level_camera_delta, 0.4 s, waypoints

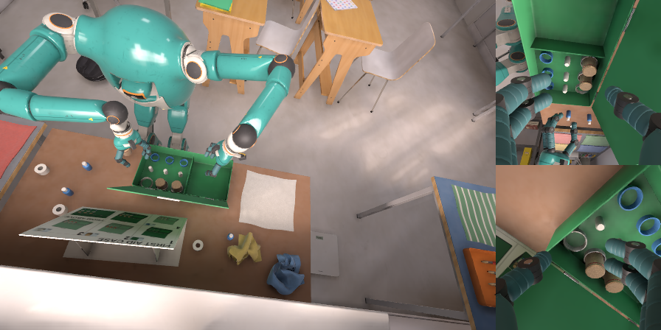R -283 866 409, 7 98 -19, 73 8 68, 55, tips 0 -37 145, 12 36 146, -12 36 146. L -1 778 372, -42 91 1, -3 0 -100, 56, tips 0 37 146, 12 -36 147, -12 -36 147. Base. Camera 1028, 17 89 43, 98 -18 0

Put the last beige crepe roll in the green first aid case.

R409523579510483521501t500500500i500501500m500500500 L500500500500500500500t500500500i500500500m500500500 B500500500
